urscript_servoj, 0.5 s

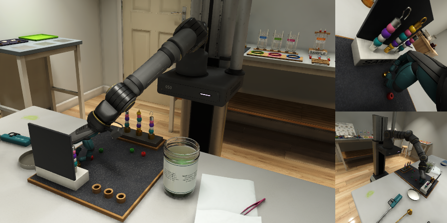R joints -25 78 -45 60 9 29 62, 667 -65 766, 6 -7 -100, 65 -76 9, 1, tips 15 29 90, 15 49 92, 6 36 63. Torso joints 527. Base. Camera 1122 429 1201, -82 -41 -40, -46 89 4
servoj([-0.4341, 1.3577, -0.7775, 1.0482, 0.1579, 0.5096, 1.0885])
rq_move(252)
set_thumb([0.015, 0.029, 0.090])
set_index([0.015, 0.049, 0.092])
set_middle([0.006, 0.036, 0.063])
set_torso([0.527])
set_base([0.000, 0.000, 0.0000])

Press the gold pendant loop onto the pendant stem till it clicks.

servoj([-0.4314, 1.3704, -0.7770, 1.0405, 0.1593, 0.5047, 1.0949])
rq_move(254)
set_thumb([0.015, 0.030, 0.090])
set_index([0.016, 0.044, 0.092])
